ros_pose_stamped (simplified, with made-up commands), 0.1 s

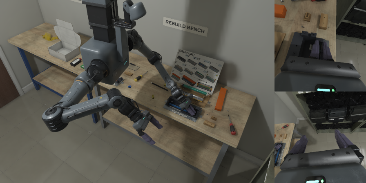R 484 -380 423, 77 0 -64, 0 -100 0, 94. L 590 202 40, 75 -12 -65, -16 -99 0, 14. Base. Camera 690 -1013 1316, -32 67 -67, 91 42 -2
right_pose: {position: {x: 0.4839, y: -0.3797, z: 0.4231}, orientation: {x: -0.906, y: -0.001, z: -0.424, w: 0.001}}
right_gripper: {position: 0.0940}
left_pose: {position: {x: 0.5896, y: 0.2017, z: 0.0400}, orientation: {x: 0.904, y: -0.073, z: 0.420, w: 0.034}}
left_gripper: {position: 0.0136}
base: {forward: 0.0000, left: 0.0000, turn_left: 0.000}

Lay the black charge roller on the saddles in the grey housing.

right_pose: {position: {x: 0.4840, y: -0.3796, z: 0.4229}, orientation: {x: -0.906, y: -0.001, z: -0.424, w: 0.000}}
left_pose: {position: {x: 0.5882, y: 0.2025, z: 0.0643}, orientation: {x: 0.904, y: -0.073, z: 0.420, w: 0.034}}
left_gripper: {position: 0.0190}
